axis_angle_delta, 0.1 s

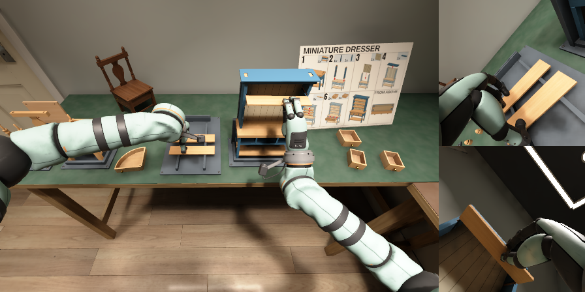R 553 -167 249, 100 0 8, -8 8 99, 0, tips 13 34 104, 17 47 105, 4 46 105. L 600 104 60, 0 0 -100, -100 0 0, 30, tips 13 -10 91, 13 -69 91, 5 -37 62. Base. Camera 182 -1 522, 66 -1 -75, -1 -100 0

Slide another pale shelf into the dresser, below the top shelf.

right position: 0.2 0.0 0.0; rotation: -1.00 0.06 0.00 1.0; thumb: 0.2 1.5 -0.6; index: 0.0 -1.0 -0.4; middle: 0.0 -0.6 -0.3
left position: 0.0 0.0 -2.0; gripper: 3.1; thumb: 0.0 0.0 0.0; index: 0.0 0.0 0.0; middle: 0.0 0.0 0.0
base: 0.0 0.0 0.0
